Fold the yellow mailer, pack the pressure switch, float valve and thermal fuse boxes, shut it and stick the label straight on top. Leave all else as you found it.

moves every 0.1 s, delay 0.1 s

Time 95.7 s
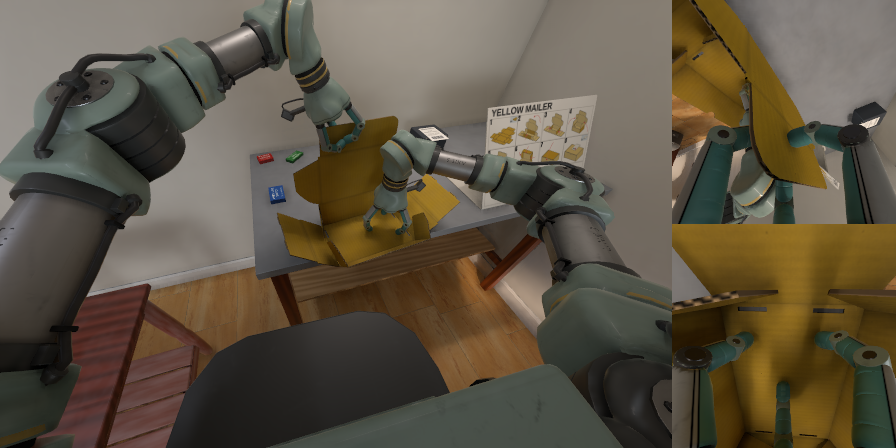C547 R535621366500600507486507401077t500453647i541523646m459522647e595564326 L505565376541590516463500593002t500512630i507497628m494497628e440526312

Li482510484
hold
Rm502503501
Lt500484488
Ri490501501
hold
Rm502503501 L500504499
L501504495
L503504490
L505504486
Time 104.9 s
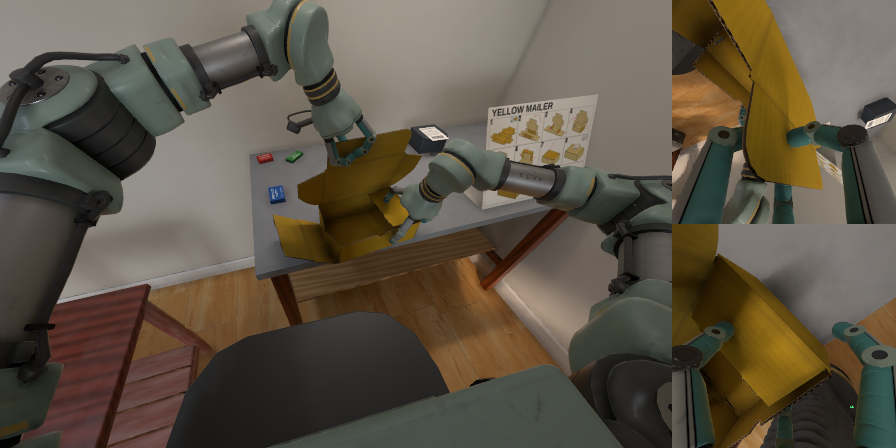C547 R544610359486593533553535423122t500431647i559533647m441536647e614558311 L509566364540590517463499593002t500512631i506496629m495496629e432526310

R495507502484501493500
R497507501484502494500m500498500
R500507501485503494500
R500505500489503496500t500501500
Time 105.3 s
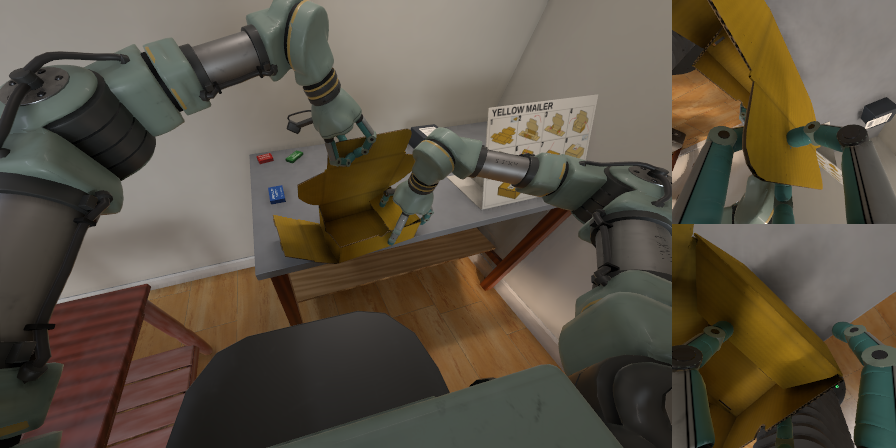C547 R543613359493598518555519418122t500430647i559533647m441536647e609557316 L509566364540590517463499593002t500512631i506496629m495496629e432526310

hold
R500501499
hold
hold
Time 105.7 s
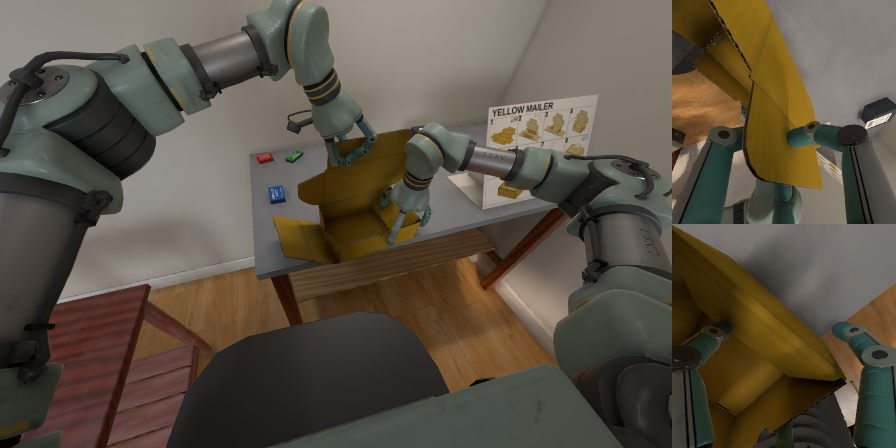C547 R543614359496600509553510416123t500429647i559533647m440536647e606556318 L509566364540590517463499593002t500512631i506496629m495496629e432525310

R505504501497500498500
R509507503494500497500
R513510502494500497500
R514509500496500498500
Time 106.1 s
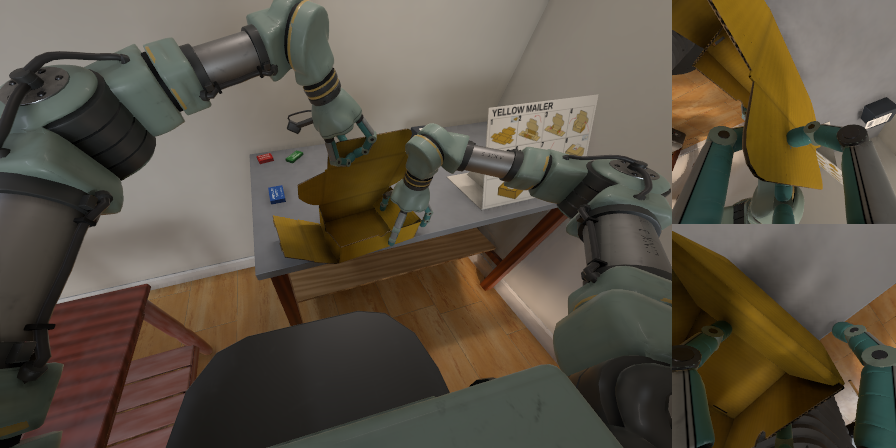C547 R544616360497600507554507416123t500429647i559533647m440535647e605557319 L510566364540590517463499593002t500512631i506496629m495496629e432525310

R511506498498500499500
Rt500501500i502501499m499500500
Ri503502499m498501500
hold
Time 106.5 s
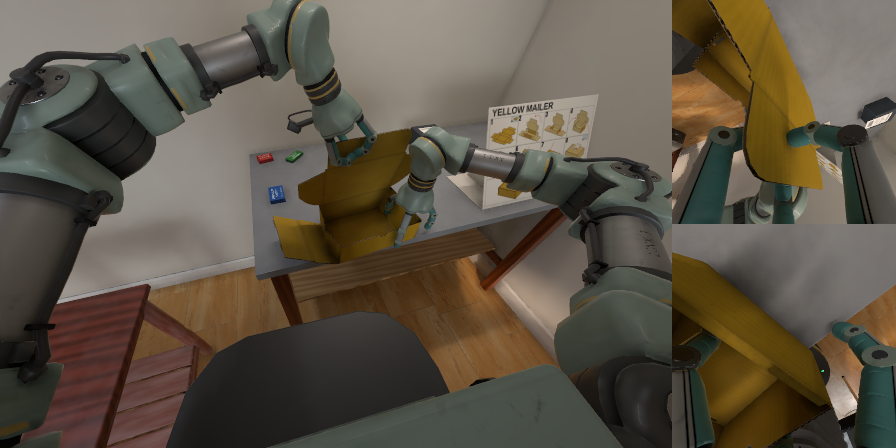C547 R548618359499600503554503416124t500428646i559534647m440535647e606557318 L510566364540590517463499593002t500512631i506496629m495496629e432525310

hold
R504499500499492499500t500505501i497498501m502499501
R509499502498484499500t500511502i488493502m511494502
R512499504499478499500t500522501i474485501m525485501
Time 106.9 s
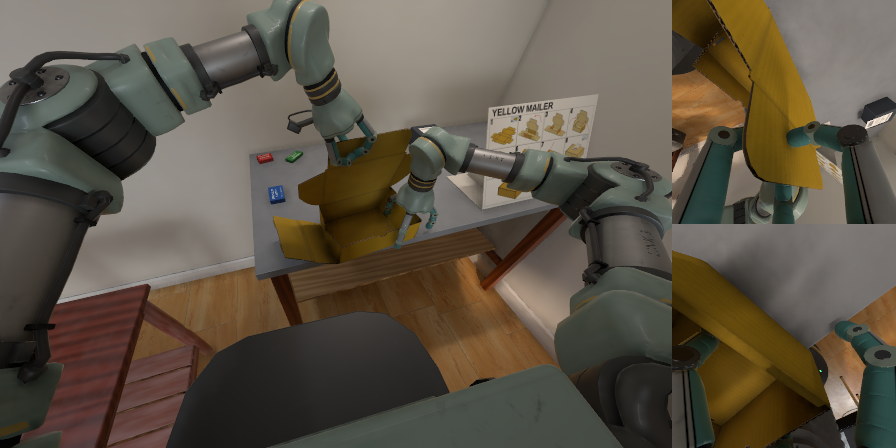C547 R548618359499600502558502419124t500429646i560534647m439535647e606557318 L510566364540590517463499593002t500512631i506496629m495496629e432525310

R511500505500477499500t500524501i471484500m529483500
R509500505501478500500t500531497i465480493m535480493
R509500505502478500500t500526496i476486493
R508500505502479500500t500521495i488493494m515491493
